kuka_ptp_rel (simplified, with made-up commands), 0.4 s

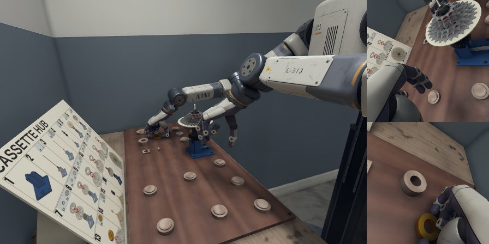R joints 51 10 -48 51 25 -54 28, 733 -111 831, 0 0 -100, 100 9 0, 25, tips 16 18 107, 16 74 107, 6 44 74, -10 40 66, -22 39 60. L joints 60 62 -76 129 45 -62 47, 462 178 963, 0 0 -100, -91 42 0, 61, tips 15 -8 124, 24 -85 125, 6 -85 125, -10 -40 66, -21 -39 60. Torso joints 755. Base. Camera 488 693 1210, 13 -93 -34, -99 -13 -5

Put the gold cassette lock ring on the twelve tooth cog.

R: GRIP(18.2)
R: SET_thumb({thumb_x 0.6, thumb_y 2.7, thumb_z 0.3})
R: SET_index({index_x 0.5, index_y -5.6, index_z 0.3})
L: GRIP(61.7)
